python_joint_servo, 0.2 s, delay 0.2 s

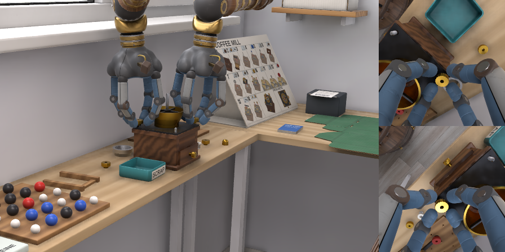R joints 32 49 -109 103 41 -81 86, 506 31 116, 8 6 -100, 99 -11 7, 29, tips 0 -24 179, 24 0 179, -1 24 179, -24 0 179. L joints 39 60 -108 88 65 -73 -40, 622 124 116, -8 -6 -100, 11 99 -7, 29, tips 0 24 179, 24 1 179, -1 -24 179, -24 0 179. Torso joints 543. Camera 7 1529 461, 32 -92 -23, -94 -33 4
right.servo_j([0.564, 0.851, -1.902, 1.795, 0.722, -1.405, 1.509])
right.gripper.move(0.029)
right.move_thumb(0.000, -0.024, 0.179)
right.move_index(0.024, 0.000, 0.179)
right.move_middle(-0.001, 0.024, 0.179)
right.move_ring(-0.024, 0.000, 0.179)
left.servo_j([0.684, 1.049, -1.877, 1.530, 1.137, -1.276, -0.704])
left.gripper.move(0.029)
left.move_thumb(0.000, 0.024, 0.179)
left.move_index(0.024, 0.001, 0.179)
left.move_middle(-0.001, -0.024, 0.179)
left.move_ring(-0.024, 0.000, 0.179)
torso.move(0.543)

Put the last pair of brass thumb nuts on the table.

right.servo_j([0.563, 0.852, -1.901, 1.794, 0.724, -1.405, 1.508])
right.gripper.move(0.016)
right.move_thumb(0.000, -0.017, 0.179)
right.move_index(0.018, 0.000, 0.179)
right.move_middle(0.000, 0.016, 0.179)
right.move_ring(-0.017, 0.000, 0.179)
left.servo_j([0.684, 1.049, -1.879, 1.532, 1.135, -1.276, -0.703])
left.gripper.move(0.016)
left.move_thumb(0.000, 0.017, 0.179)
left.move_index(0.016, 0.000, 0.179)
left.move_middle(0.000, -0.017, 0.179)
left.move_ring(-0.016, 0.000, 0.179)
